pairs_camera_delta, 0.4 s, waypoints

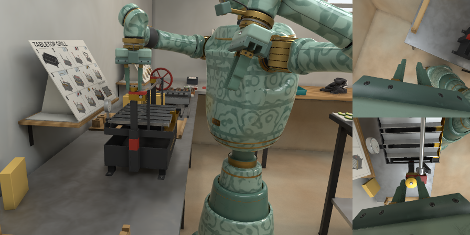R -139 -102 940, -3 96 26, 99 0 11, 27. L 120 -72 623, -36 93 10, -10 -14 99, 28. Base. Camera 484, 3 -96 -27

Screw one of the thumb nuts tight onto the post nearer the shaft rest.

R: position x=-9 y=+1 z=-9 rotation rx=+0.0 ry=-6.8 rz=-2.1 grip=-27 | L: position x=+0 y=+0 z=+0 | base forward=+0 left=+0 turn_left=+0.0
